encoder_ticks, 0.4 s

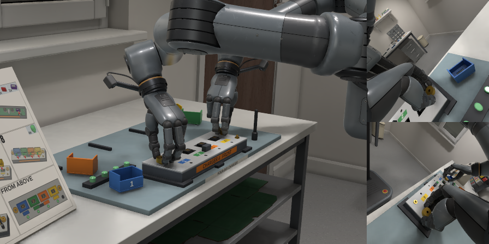R joints 92 71 -97 116 129 -44 -56, 477 -92 64, 0 0 -100, -15 99 0, 23, tips 16 30 124, 26 69 125, 6 69 125, -13 42 57. L joints 87 55 -90 97 118 -104 -144, 492 198 64, 0 0 -100, 93 -37 0, 23, tips 17 -27 124, 25 -68 125, 6 -65 124, -13 -42 57. Torso joints 514. Base. Camera -140 1297 476, 45 -85 -26, -88 -48 4
3092,2852,950,3366,3518,1546,1408,23,16,30,124,26,69,125,6,69,125,-13,42,57,3040,2678,1023,3151,3391,861,406,23,17,-27,124,25,-68,125,6,-65,124,-13,-42,57,514,0,0,2048

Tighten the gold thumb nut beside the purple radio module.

3049,2654,1050,3126,3589,1123,903,25,16,26,124,26,69,125,6,68,125,-13,41,60,3013,2792,1044,3128,3570,1058,797,26,17,-25,124,25,-69,125,6,-68,124,-13,-40,64,512,0,0,2048
